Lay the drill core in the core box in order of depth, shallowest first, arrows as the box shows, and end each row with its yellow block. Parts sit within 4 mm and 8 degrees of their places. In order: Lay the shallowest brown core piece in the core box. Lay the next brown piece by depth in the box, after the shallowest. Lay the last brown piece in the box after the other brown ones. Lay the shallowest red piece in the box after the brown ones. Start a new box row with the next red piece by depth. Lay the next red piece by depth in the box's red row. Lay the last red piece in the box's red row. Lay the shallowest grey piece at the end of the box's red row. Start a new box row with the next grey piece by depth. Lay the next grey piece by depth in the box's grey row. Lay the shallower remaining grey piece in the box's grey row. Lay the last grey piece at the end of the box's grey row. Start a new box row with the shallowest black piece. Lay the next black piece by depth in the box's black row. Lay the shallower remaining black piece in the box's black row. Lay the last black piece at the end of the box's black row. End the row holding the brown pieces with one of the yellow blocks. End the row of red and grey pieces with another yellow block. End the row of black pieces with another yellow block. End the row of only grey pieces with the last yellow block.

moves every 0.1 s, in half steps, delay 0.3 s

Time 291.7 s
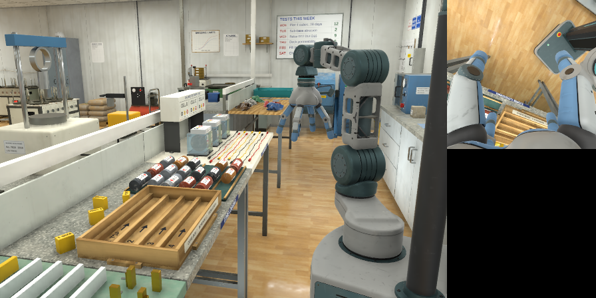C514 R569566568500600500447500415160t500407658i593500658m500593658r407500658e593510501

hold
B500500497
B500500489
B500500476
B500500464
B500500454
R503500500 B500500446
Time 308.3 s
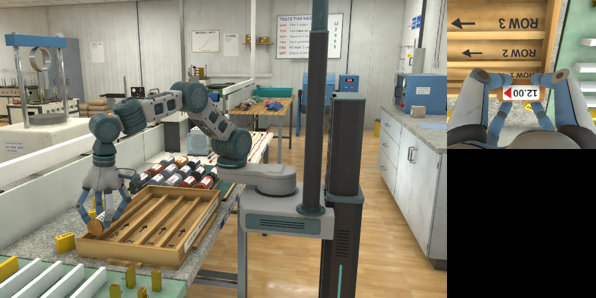C514 R412611494489599504414492449058t500464656i537500657m500541657r459500657e472532539

R504546493i463503481m497459479r540503480
R501550493i463503481m497459479r540503480
R500540494i463503481m497459479r540503480
R500528497i463503481m497459479r540503480
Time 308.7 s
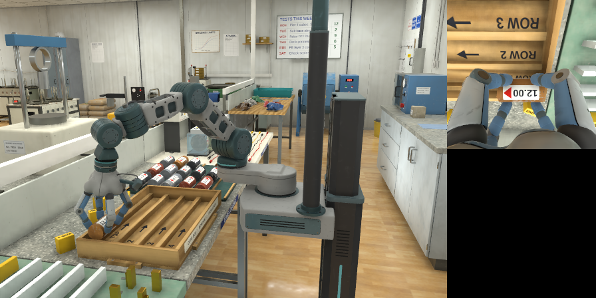C514 R413615493488599503415491448058t500464656i537500657m500541657r459500657e472532538

R500514500i464503482m497459480r540503480
Ri464503482m497459480r540503480
Rt500519493i468503485m497463483r536503483
Rt500514495i474503489m497469486r531503487
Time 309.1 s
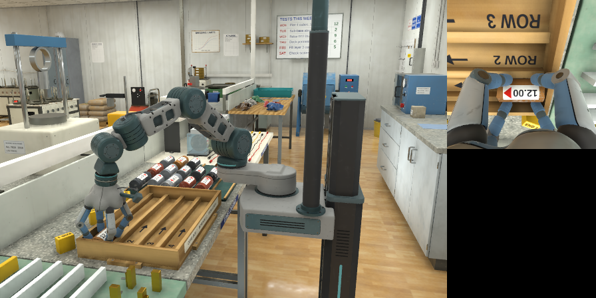C514 R413625492488599504415492448058t500464656i537500656m500541657r459500657e470536536

R500502500t500510497i481503493m497476491r523503492
Rt500504499i492501497m499490497r510501497
R501498498t500499500i501500500m500501500r499500500
R501492498t500498500i503500500m500502500r498500500
R503484500t500496500i504500500m500504500r496500500
R506462508500504500500t500490500i510500500m500508500r492500500
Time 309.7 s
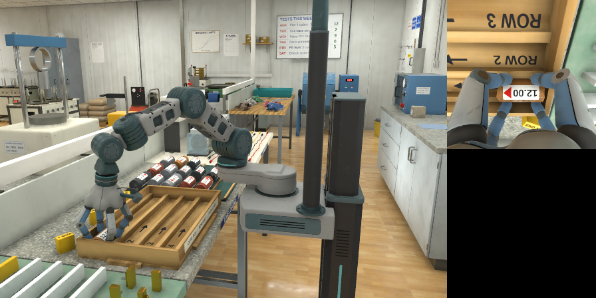C514 R413625492488599503415491448059t500463656i537500656m500541657r459500657e470536537

R510442519500510500500t500491501i509500501m500506501r494500501
R514438546497522500500
R517446575496534499500
R516466598496542499500t500499500
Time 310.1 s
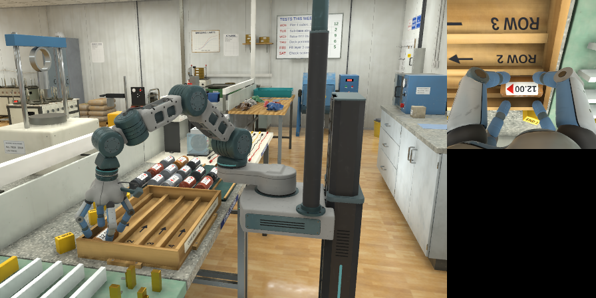C514 R414619493488599503414491450072t500456656i544500657m500547657r453500657e471534537

R517484604496546499500t500499500i501500500e529476580
R515496605494548498500
R514500610494550498500
R514500610496550499500
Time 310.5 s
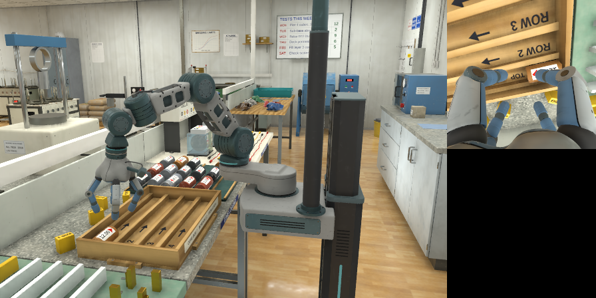C514 R417610507488599503405490470078t500452657i548500657m500549658r451500658e477526550

R516500608496548499500
R516500608494548498500
R514500610494548498500
R513500608496548499500
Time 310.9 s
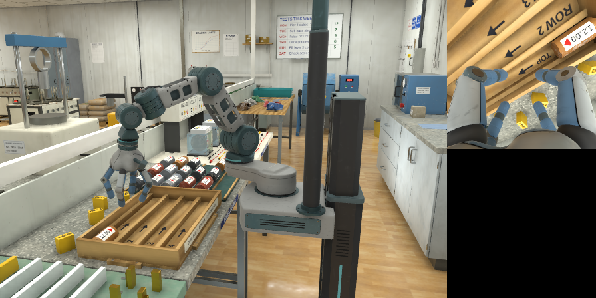C514 R421609533490599503401490511079t500451657i549500657m500549658r451500658e484521566

R514500607497548497500
R516500608497548497500
R514500610496548499500
R514498610496548499500
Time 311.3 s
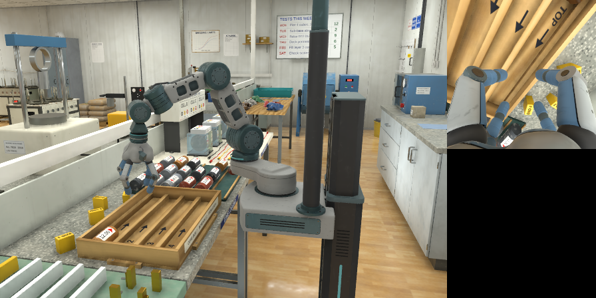C514 R424609553491600502409491542079t500451657i549500657m500549658r451500658e490518580

R513498608497550497500
R514500607497550497500e520504544
R514500607498548499500
R516500608498548499500
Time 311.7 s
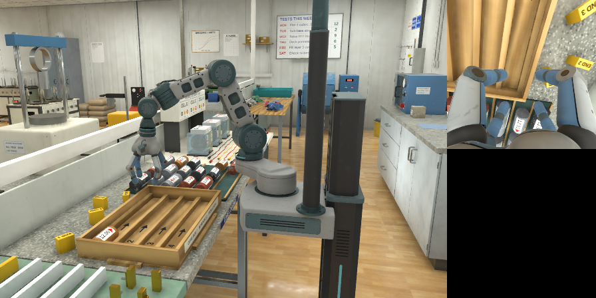C514 R428609580493600502433494574079t500451657i549500657m500549658r451500658e496516590

R514500607498548499500
R514500610497548500500
R516500608497548500500
R516500608497548497500
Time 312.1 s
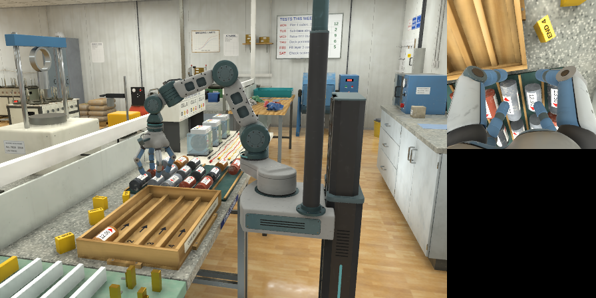C514 R431609603495600502465497594079t500451657i549500657m500549658r451500658e500516599

R513500608498548499500
R513500608498548499500
R514500607498548499500
R514500607498550499500e494520547
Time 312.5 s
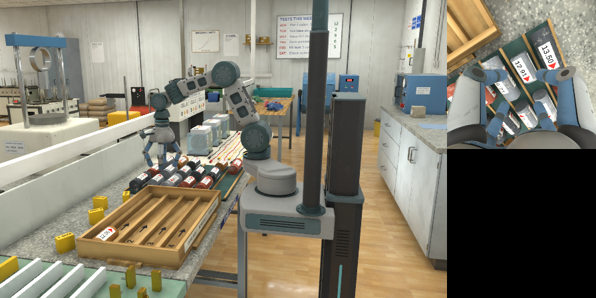C514 R435609626497600500500500600079t500451657i549500657m500549658r451500658e502517608

R516500608500550497500e493524549
R517500609500548497500
R514502607500548500500
R511502607500548500500
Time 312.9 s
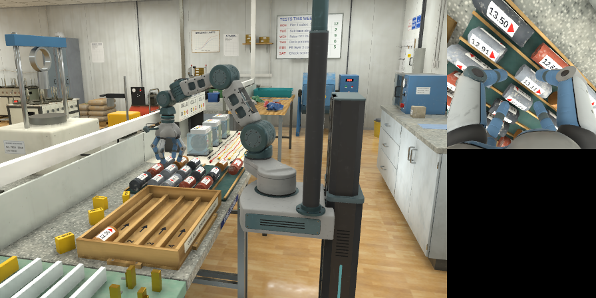C514 R437609646498600500532501595079t500451657i549500657m500549658r451500658e500520617

R514502607501548498500
R514510601501546498500
R513520593501542498500
R510532569501530498500
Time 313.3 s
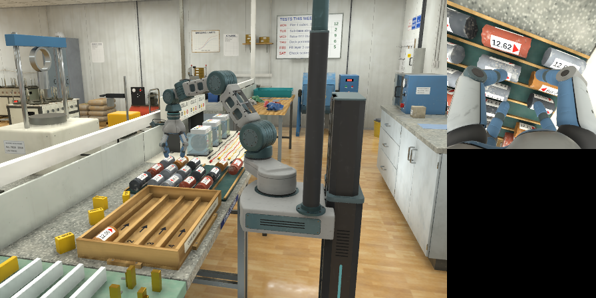C514 R441609673499600499567501574079t500451657i549500657m500549658r451500658e497526628

R504538538501518498500
R500526513
R499510504502502501500
hold
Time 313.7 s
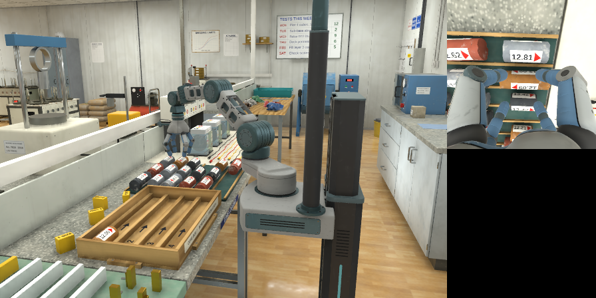C514 R444615690501600499585500553079t500451657i549500657m500549658r451500658e493536638

hold
hold
hold
R503516497
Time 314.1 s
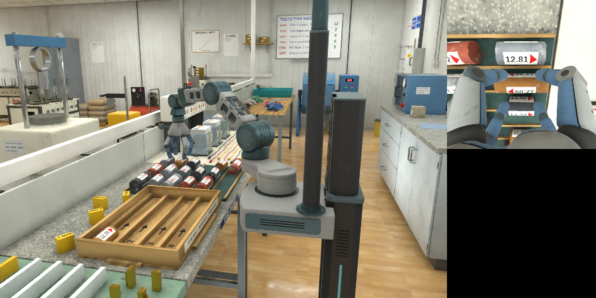C514 R444617691500600499586500551079t500451657i549500657m500549658r451500658e492538640

R503534497500498500500
R501538498e503510505
R501530498e503510505
R503516500502500501500e503504503
